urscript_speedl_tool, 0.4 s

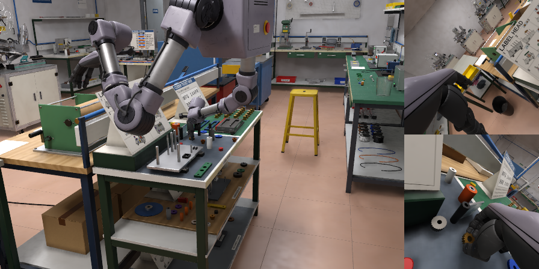R -70 606 1891, -1 100 3, -19 -4 98, 20, tips 15 28 124, 22 63 125, 5 63 125, -12 41 58, -27 38 53. L -385 228 1287, -19 98 -8, 82 12 -56, 96, tips 15 12 123, 26 -105 124, 5 -106 125, -16 -106 122, -40 -102 103. Base. Camera 1424, -1 30 95, 100 2 0

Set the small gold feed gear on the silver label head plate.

speedl(in_tool([0.025, -0.038, -0.140, -0.01, 0.00, -0.39]), a=5) # right
rq_move(241) # right
set_thumb([0.000, -0.006, 0.003]) # right
set_index([0.000, 0.003, 0.000]) # right
set_middle([0.000, 0.003, 0.002]) # right
set_ring([0.000, 0.004, -0.004]) # right
set_little([0.000, 0.001, -0.002]) # right
speedl(in_tool([0.000, 0.000, 0.000, 0.00, 0.00, 0.00]), a=5) # left
rq_move(0) # left
set_thumb([0.000, 0.000, 0.000]) # left
set_index([0.000, 0.000, 0.000]) # left
set_middle([0.000, 0.000, 0.000]) # left
set_ring([0.000, 0.000, 0.000]) # left
set_little([0.000, 0.000, 0.000]) # left
set_base([0.000, 0.000, 0.000])
